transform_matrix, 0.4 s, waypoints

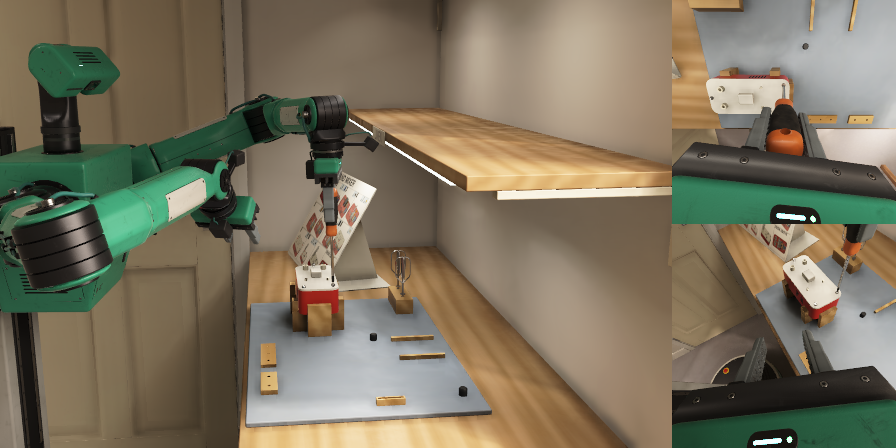R 419 -96 252, 20 74 -64, 96 -27 -1, 46. L 590 24 270, 3 1 -100, -9 -100 -1, 32. Base. Camera 595 -1499 577, 0 98 -21, 100 -1 -1
right matrix: 0.180 0.962 0.204 0.419 0.617 -0.272 0.738 -0.096 0.766 -0.007 -0.643 0.252; gripper: 0.046
left matrix: 0.996 -0.087 0.030 0.590 -0.087 -0.996 0.006 0.024 0.030 -0.008 -1.000 0.270; gripper: 0.032
base: 0.000 0.000 0.000

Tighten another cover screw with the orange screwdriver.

left matrix: 0.678 0.734 0.031 0.592 0.734 -0.679 0.003 0.024 0.023 0.021 -1.000 0.270; gripper: 0.023
